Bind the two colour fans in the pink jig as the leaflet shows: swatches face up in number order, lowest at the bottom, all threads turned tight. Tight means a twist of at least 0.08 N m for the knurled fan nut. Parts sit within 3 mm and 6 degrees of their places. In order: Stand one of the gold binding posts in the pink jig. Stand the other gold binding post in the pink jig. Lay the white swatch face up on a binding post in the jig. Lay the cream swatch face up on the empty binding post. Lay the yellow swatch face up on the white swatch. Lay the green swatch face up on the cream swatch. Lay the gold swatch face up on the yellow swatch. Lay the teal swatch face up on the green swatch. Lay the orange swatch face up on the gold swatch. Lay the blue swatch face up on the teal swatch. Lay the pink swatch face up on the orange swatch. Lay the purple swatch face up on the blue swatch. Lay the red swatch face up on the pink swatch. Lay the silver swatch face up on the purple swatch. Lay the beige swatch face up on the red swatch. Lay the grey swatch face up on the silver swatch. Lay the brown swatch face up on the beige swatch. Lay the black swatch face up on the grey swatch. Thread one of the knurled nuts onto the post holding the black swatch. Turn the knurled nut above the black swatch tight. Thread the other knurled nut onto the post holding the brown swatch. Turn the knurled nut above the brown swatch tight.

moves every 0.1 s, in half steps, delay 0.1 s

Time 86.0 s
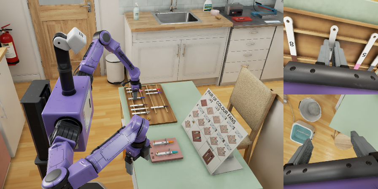C533 R497714438500600500565500576094e435675384 L487770643500600500482500598013e438648630

L501474496
L504448487
L515432460
L525438427
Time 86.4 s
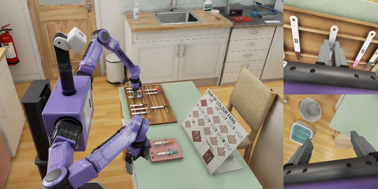C533 R497714438500600500565500576094e435675384 L488762640500600500482500598013e436643626

L536460401
L542482388e537476454
L545496384
L543500382
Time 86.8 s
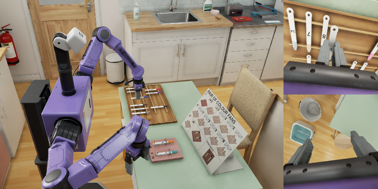C533 R497714438500600500565500576094e435675384 L495757621500600501482499598013e442638617

L543500382
L543500380
L543500380
L545500380
